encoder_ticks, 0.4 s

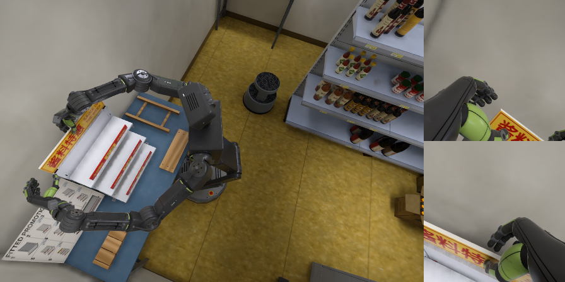R joints 113 2 -82 49 72 -81 77, 650 34 544, 14 33 -94, 93 -37 1, 22, tips 15 28 124, 24 65 126, 6 65 126, -10 41 64, -22 39 58. L joints 70 41 -21 70 87 -57 46, 665 271 587, 29 -92 -25, -96 -27 -13, 56, tips 15 -11 124, 21 -82 125, 4 -82 125, -12 -83 121, -27 -85 109. Torso joints 451. Base. Camera 69 458 1394, -8 -40 -91, -100 4 8
3331,2066,1113,2610,2867,1125,2926,22,15,28,124,24,65,126,6,65,126,-10,41,64,-22,39,58,2849,2512,1808,2847,3035,1398,2577,56,15,-11,124,21,-82,125,4,-82,125,-12,-83,121,-27,-85,109,451,0,0,2048

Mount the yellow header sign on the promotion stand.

3337,2058,1117,2593,2869,1122,2916,21,15,28,124,24,65,126,6,65,126,-10,40,66,-22,39,59,2849,2512,1808,2847,3035,1397,2577,56,15,-11,124,21,-82,125,4,-82,125,-12,-83,121,-27,-85,109,451,0,0,2048
